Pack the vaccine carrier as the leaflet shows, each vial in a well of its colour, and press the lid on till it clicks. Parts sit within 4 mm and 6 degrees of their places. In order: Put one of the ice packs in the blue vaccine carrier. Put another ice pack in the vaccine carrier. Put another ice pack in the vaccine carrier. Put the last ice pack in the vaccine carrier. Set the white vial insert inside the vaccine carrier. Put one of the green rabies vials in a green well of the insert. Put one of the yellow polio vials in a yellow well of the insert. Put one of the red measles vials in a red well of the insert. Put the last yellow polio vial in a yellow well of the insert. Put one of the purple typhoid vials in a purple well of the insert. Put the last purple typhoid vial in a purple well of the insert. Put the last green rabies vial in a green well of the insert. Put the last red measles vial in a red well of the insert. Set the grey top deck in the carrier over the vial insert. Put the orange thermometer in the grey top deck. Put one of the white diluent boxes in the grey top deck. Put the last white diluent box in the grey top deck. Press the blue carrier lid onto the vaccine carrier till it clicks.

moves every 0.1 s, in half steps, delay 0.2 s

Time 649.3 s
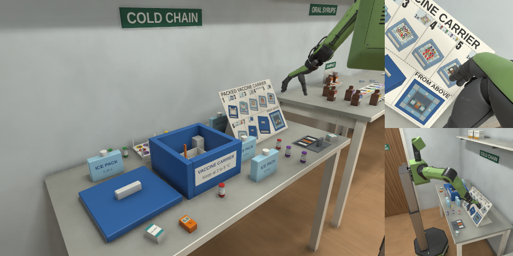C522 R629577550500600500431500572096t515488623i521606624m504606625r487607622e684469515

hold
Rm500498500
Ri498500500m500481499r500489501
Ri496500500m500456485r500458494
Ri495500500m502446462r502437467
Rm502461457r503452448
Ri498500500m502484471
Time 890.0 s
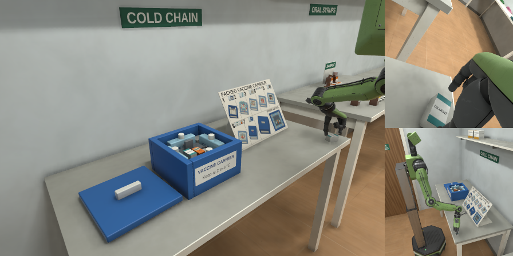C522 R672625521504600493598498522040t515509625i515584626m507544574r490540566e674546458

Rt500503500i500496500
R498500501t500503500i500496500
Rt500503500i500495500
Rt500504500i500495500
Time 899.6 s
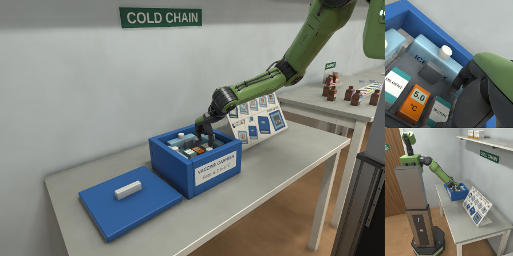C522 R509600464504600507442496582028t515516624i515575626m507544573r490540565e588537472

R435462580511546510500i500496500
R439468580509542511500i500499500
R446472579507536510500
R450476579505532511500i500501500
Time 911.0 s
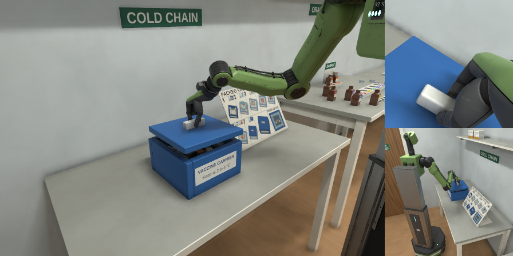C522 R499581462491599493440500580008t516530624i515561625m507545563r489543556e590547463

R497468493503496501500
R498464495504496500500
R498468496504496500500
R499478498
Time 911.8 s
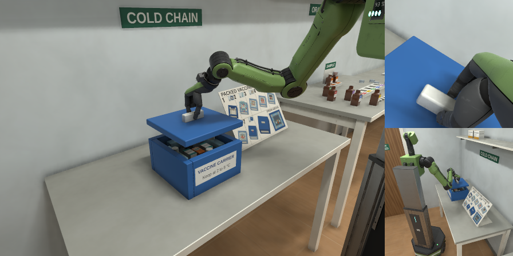C522 R498573461491599496437497578008t516530624i515561625m507545563r489543556e588546463

hold
hold
hold
R502498499
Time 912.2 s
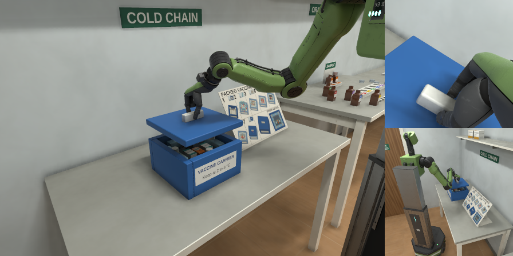C522 R498573461491600496437497577008t516530624i515561625m507545563r489543556e588546463

Rt502530487
R503498501500500500500
hold
hold
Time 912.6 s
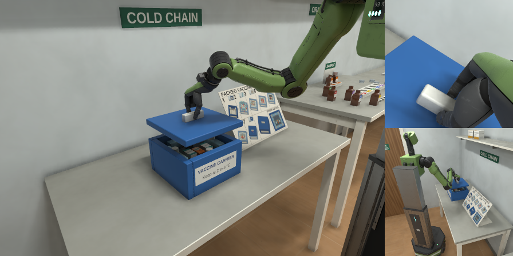C522 R498573461491600496437497577007t516530624i515561625m507545563r489543556e588546464

hold
R501490497500502500500
R500486496
R498482496
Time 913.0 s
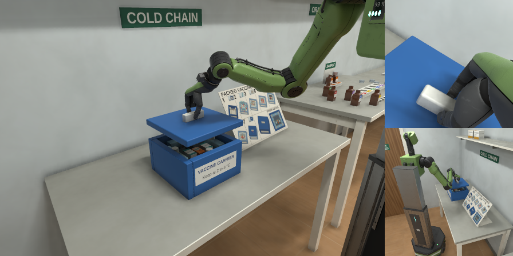C522 R499573461491600496437497577007t516530624i515561625m507545563r489543556e588546464

R499484498500502500500
R499488498
hold
hold
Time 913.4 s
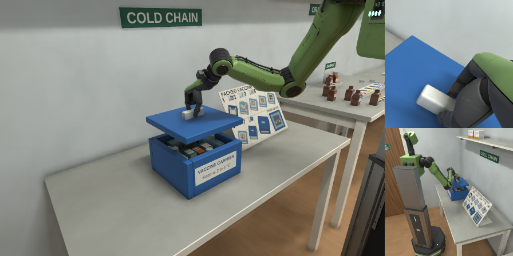C522 R498570461491600497438497579007t516530624i515561625m507545563r489543556e586546464

R502498499
R502500499
R502508499e501510502
R502522499e500526500
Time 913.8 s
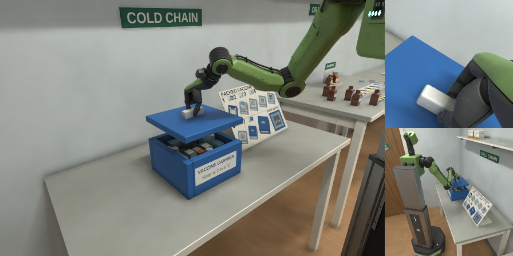C522 R498570461491600496438497579007t516530624i515561625m507545563r489543556e586546464

R500540500e500540500
R499550498e502546499
R499552498e504548498
R501548497e502546499
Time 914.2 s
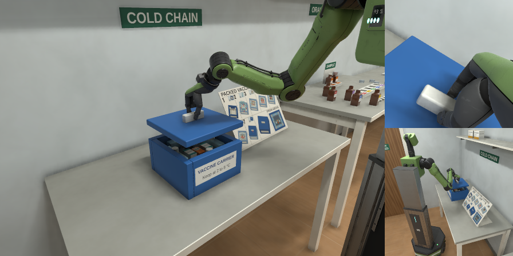C522 R498576461491600496438497579007t516530624i515561625m507545563r489543556e587553464

R501542497e500544500
R501530497e496542502
R499514498e496528502
Rt502529488
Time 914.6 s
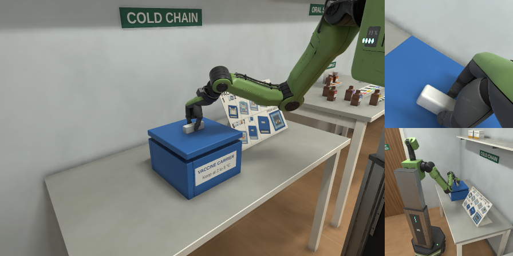C522 R499587461491600496438497578007t516530624i515561625m507545563r489543556e587562464

hold
hold
hold
hold
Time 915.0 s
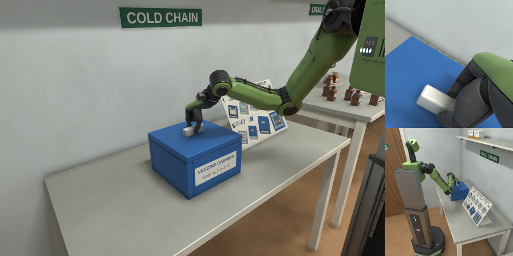C522 R498588461491599496438497579007t515530624i515561625m507545563r489543556e586564464

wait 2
R502502499
R502504499e500506500
R500506500e500508500
R500508500e500510500
R500512500e502510499
R500514500e504512500
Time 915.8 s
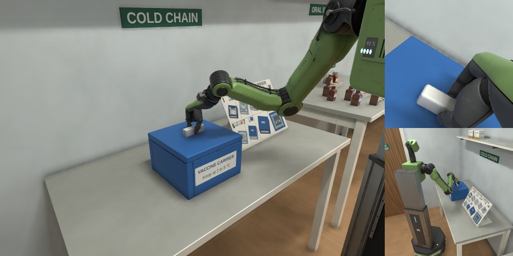C522 R498588461490599497438497579007t515530624i515561625m507545563r489543556e586565464

R500518500e504512500
R501522502e506512499
R501526502e506514499
R501528502e506514499
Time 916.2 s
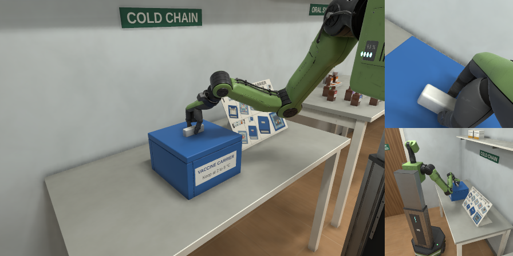C522 R498588460489599497438496578007t515531623i515562625m507545563r489543556e586566464

R495502502500500500500e500498500
hold
R494502501
hold
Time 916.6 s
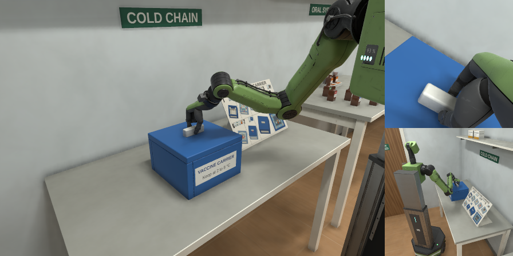C522 R498588461489599497438496579007t515531624i515561625m507545563r489543556e586567464

hold
R497504497t503524491i504476490
R497506497t501510497i501491497
Rt500499500i498500500
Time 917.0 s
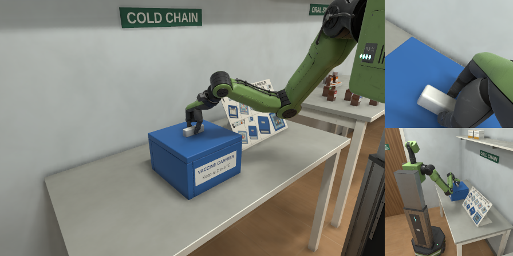C522 R498588461489599497438496579008t515530624i516561625m507545563r489543556e586567464

R494506496t499498500i495502499
Rt500497500i499503500
Rt500496500i499503500
Rt500489500i499511500m500499505r500498504
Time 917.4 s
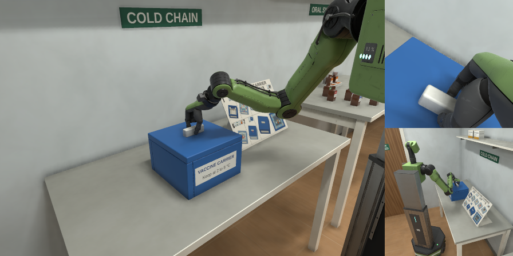C522 R498589460489599497438496578011t514528624i516563626m507545563r489543556e586567464

R502498499t500483501i499518500m500498507r500499505
R500486500t501485501i500517500m499498507r501499505
R500468500502502499500m499500506r501499505
R499440498504502500500r500499504
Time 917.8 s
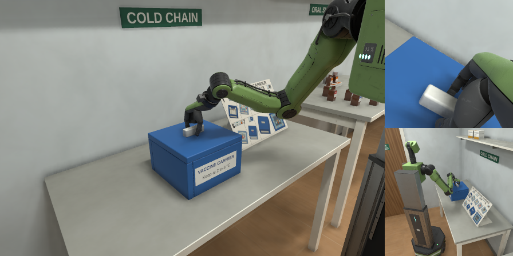C522 R498589460489599497438496578032t514514624i515578626m507543569r489542560e585567464

R499418498506502499500r500499504
R499404498506504499500m500500501
R499404498506504499500m500500501
R502426499505500502500
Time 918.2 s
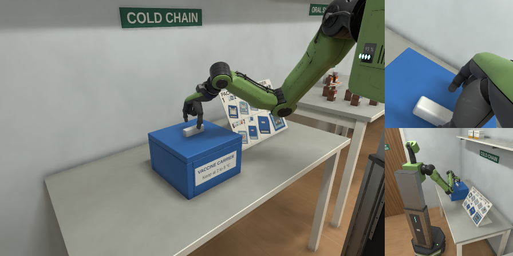C522 R498578460489599500439493579041t515508625i515585626m506544573r490541565e581565465

R502454499504498505500
R503478501
hold
hold
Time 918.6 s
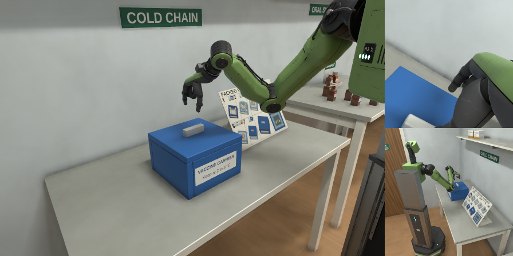C522 R498562460487599504440489579041t515508625i515585626m506544574r490540566e572561466

hold
hold
hold
hold
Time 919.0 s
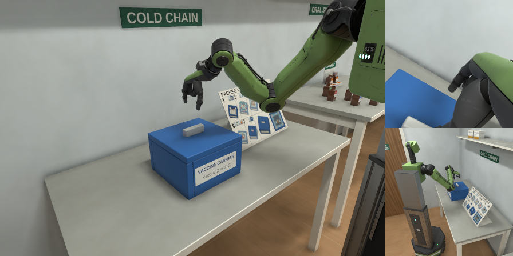C522 R498561460487599504440489579041t515508625i515585626m506544574r490540566e572560466

hold
hold
hold
hold
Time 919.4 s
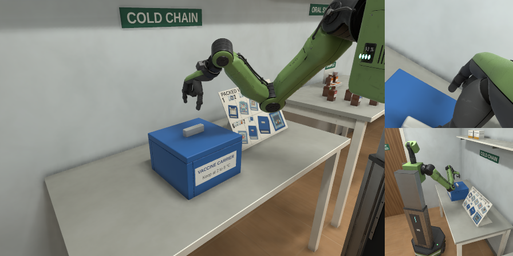C522 R498561460487599504440489579041t515508625i515585626m506544574r490540566e572560466

hold
hold
hold
hold
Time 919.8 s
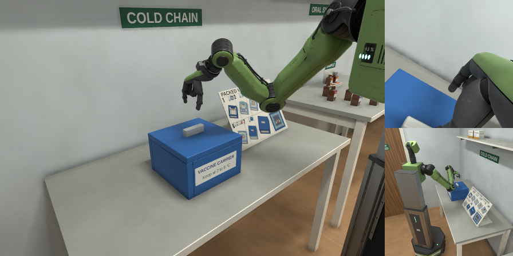C522 R498561460487599504440489579041t515508625i515585626m506544574r490540566e572560466

done
